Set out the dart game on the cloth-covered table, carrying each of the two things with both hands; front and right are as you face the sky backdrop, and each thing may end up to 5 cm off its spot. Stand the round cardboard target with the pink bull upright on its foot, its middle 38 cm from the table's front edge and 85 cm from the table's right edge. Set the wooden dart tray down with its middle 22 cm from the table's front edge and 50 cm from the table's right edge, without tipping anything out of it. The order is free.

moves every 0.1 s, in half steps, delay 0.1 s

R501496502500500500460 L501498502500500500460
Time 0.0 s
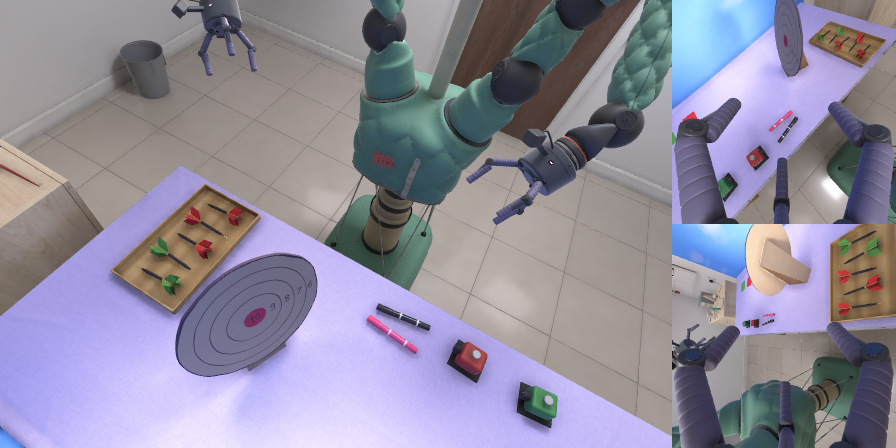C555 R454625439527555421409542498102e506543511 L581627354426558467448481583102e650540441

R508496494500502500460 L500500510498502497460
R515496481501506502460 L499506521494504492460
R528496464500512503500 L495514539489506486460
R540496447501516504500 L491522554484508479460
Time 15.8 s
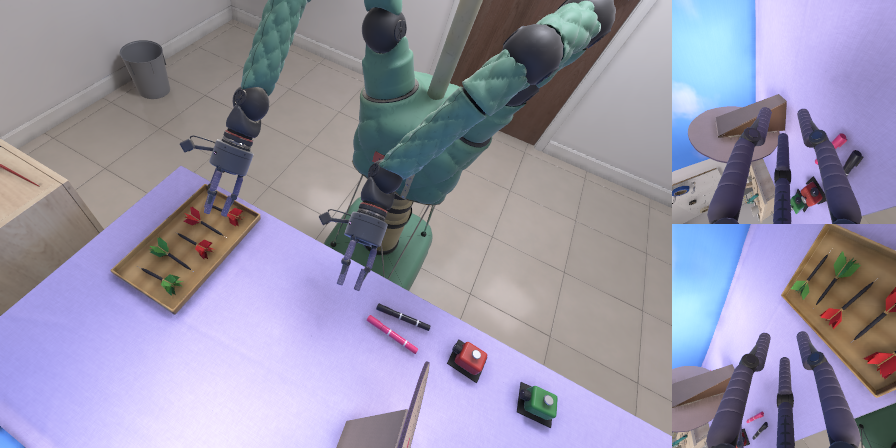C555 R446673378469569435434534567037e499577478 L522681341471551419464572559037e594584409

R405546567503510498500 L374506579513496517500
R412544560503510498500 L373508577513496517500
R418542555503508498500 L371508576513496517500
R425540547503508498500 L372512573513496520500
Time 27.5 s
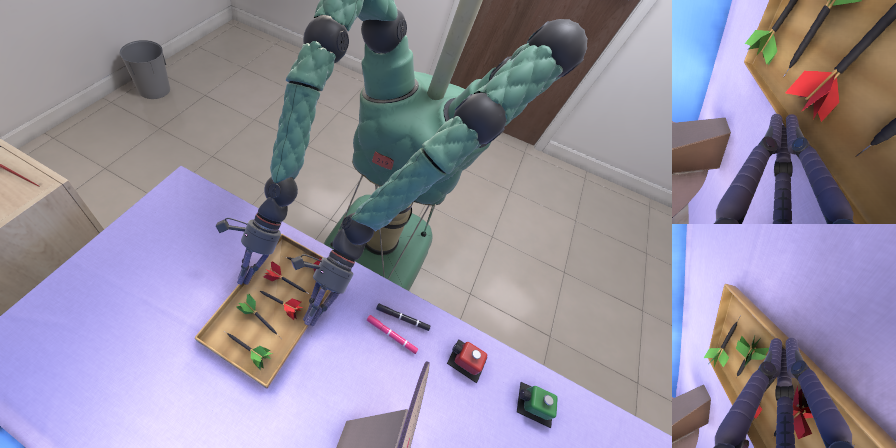C555 R464713353466573441443533575007e505612453 L506714329460557429439541568007e584615402

hold
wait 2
R501496502499500498522 L500496503500502500522
hold
hold
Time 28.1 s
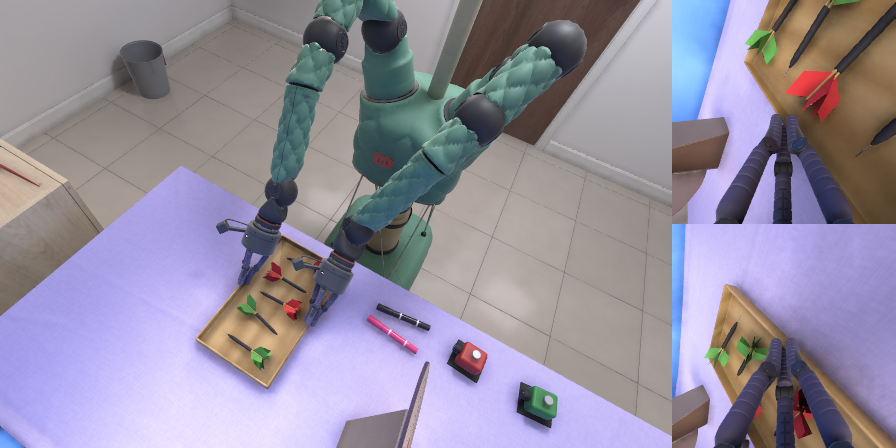C555 R464714353466573441443534575007e505612453 L506714329460558429439541568007e584616402

hold
R503496500
hold
hold
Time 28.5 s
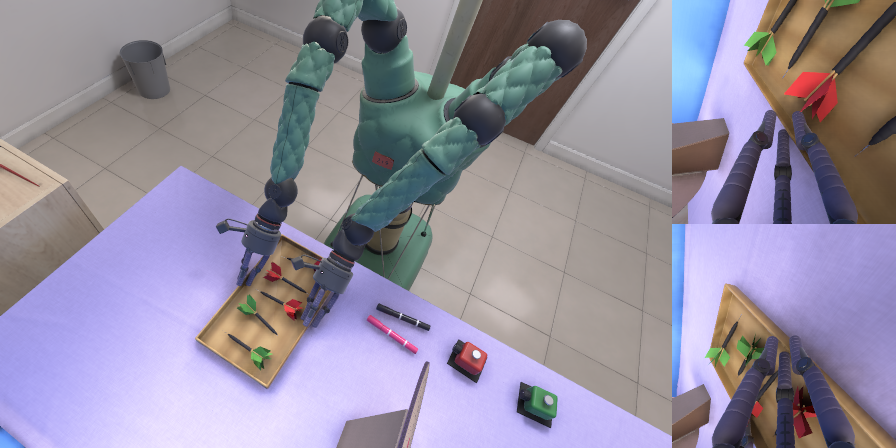C555 R464714353466573441443534575025e505612453 L506714330459558429440541568029e584616402

hold
R502496503 L503494500
R503484508 L506482505
R507468512e496474505 L509468511
R513448520e494448512 L513448520
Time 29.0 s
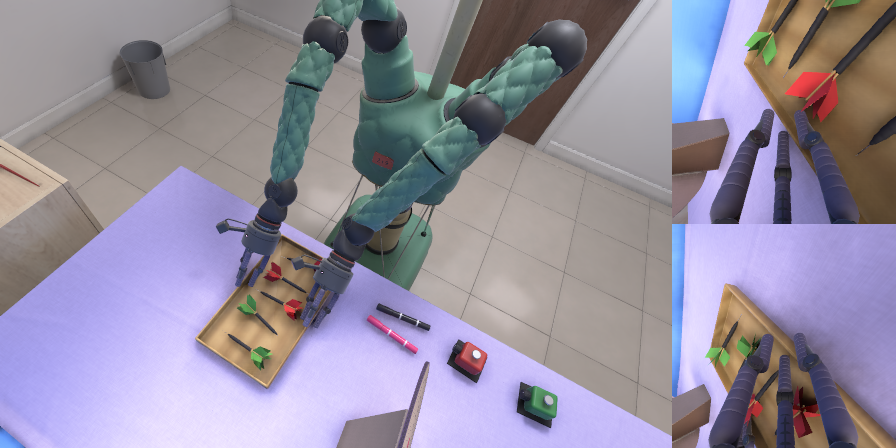C555 R464714354466573441443534575029e505611453 L506714330459558429440541568029e584615402

R515432526e495432519 L515434526
R516430528e496432521 L516430528
R515436526e499440521 L514436525
R512456519e498458514 L511456517
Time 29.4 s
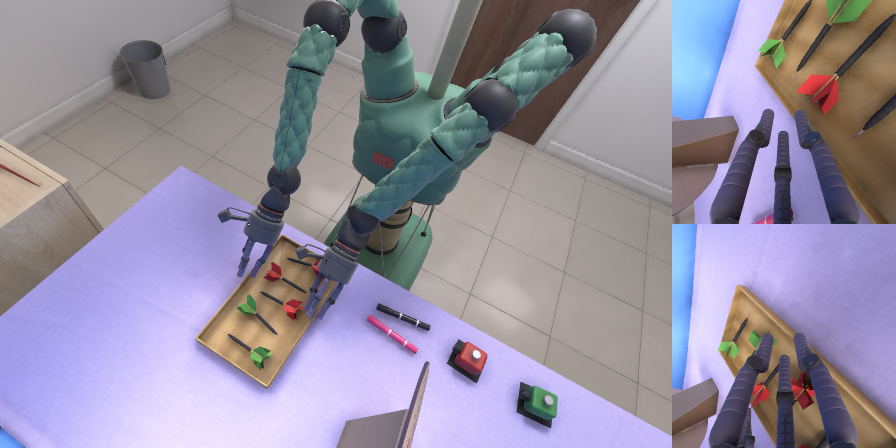C555 R466705357466573441443534575029e505602456 L508705333459557429440541568029e587607404

Re498480504 L507474510
hold
hold
hold
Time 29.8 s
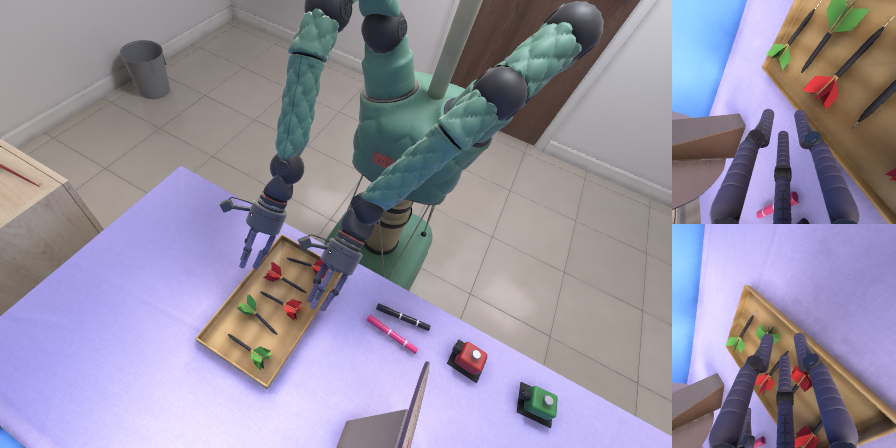C555 R467700359466573441443534575029e505597458 L509700335459558429440541568029e589603406

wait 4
L501498502
hold
hold
hold
R506482508498500501540 L504484509500500500540
R511466517498500501540 L512470519500500500540e507472502
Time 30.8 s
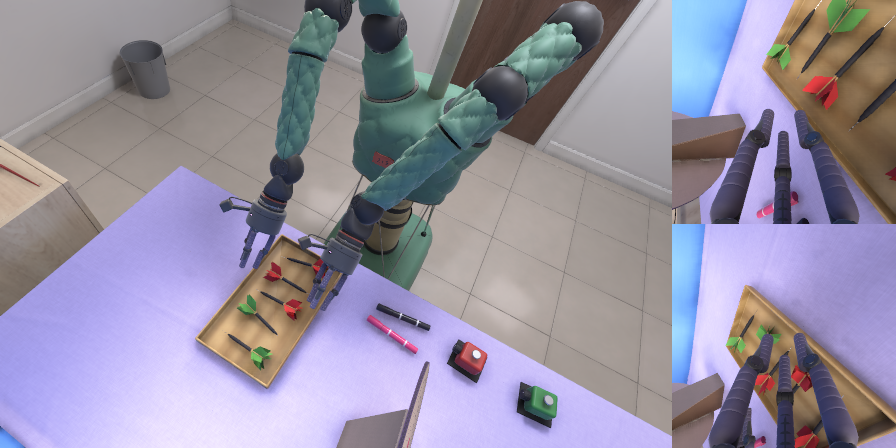C555 R467700359466573441443534575029e505597458 L509700335459558429440541568029e589603406

R515448526498500501540 L517452529500500500540e510452503
R521436534500500500540 L524442537500500500540e519438508
R521432534500500500540 L523440540500500500540e521440514
R520436533502500499540 L524442537500498500540
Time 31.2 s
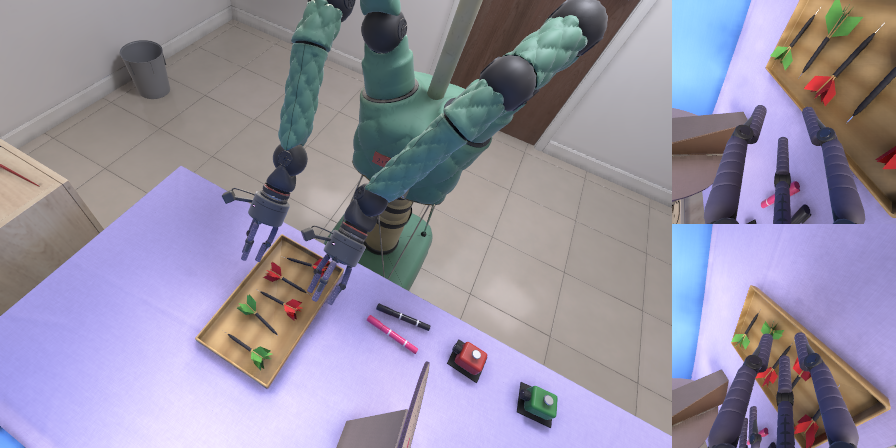C555 R469694362466573440443535575036e507592463 L511695339459558429440541568058e591596407

R516448528500500500540 L519452531500498500531
R513460520500500500533 L515464523
R508474514 L509476516500500500500
hold
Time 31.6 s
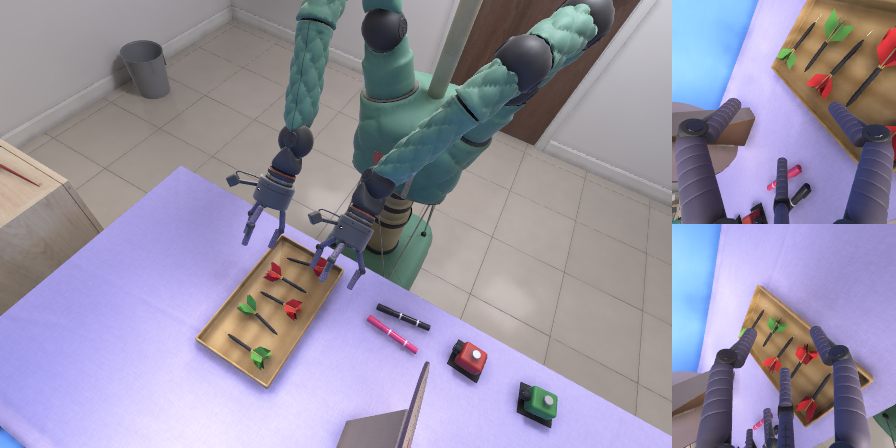C555 R471685366466573440443535575070e508584468 L514687344459558429439541568102e595589410

hold
hold
hold
hold
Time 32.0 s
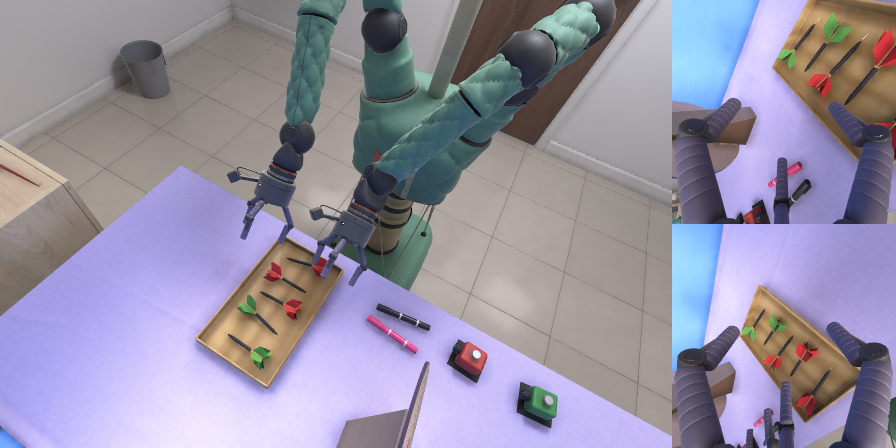C555 R472684367466573440443535575101e508583469 L514686345459558429439541568102e596587410

hold
hold
hold
hold
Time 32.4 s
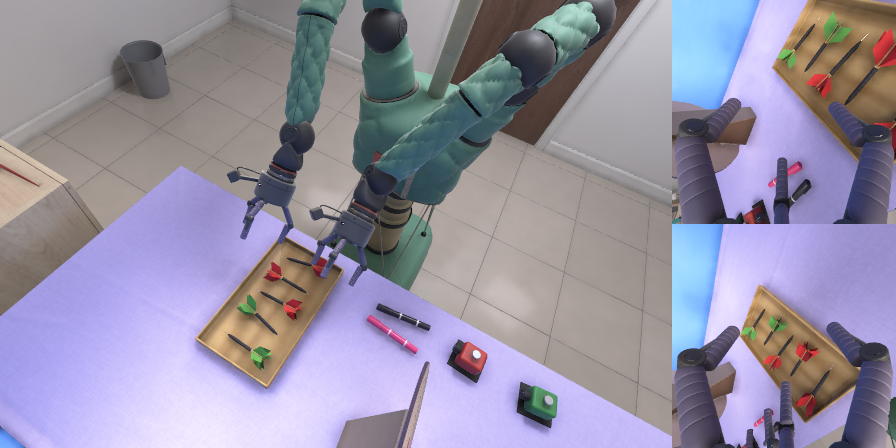C555 R472684367466573440443535575101e508583469 L514686345459558429439541568102e596587411

hold
hold
hold
hold
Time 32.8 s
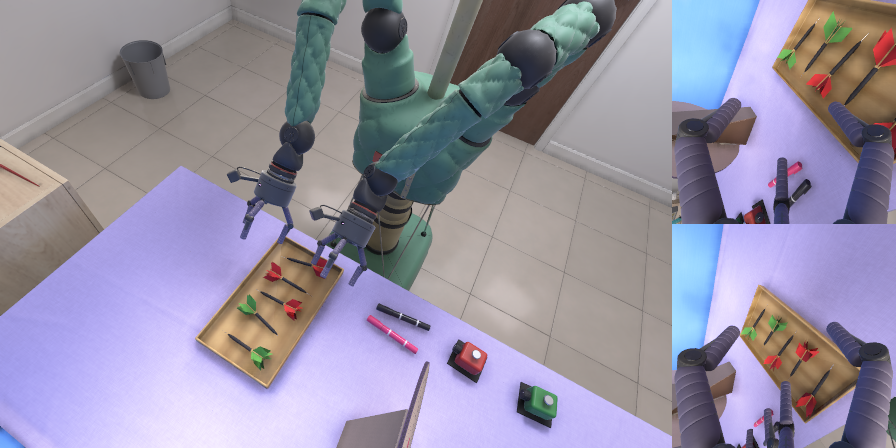C555 R472684367466573440443535575101e508583469 L514686345459558429439541568102e596587411

done
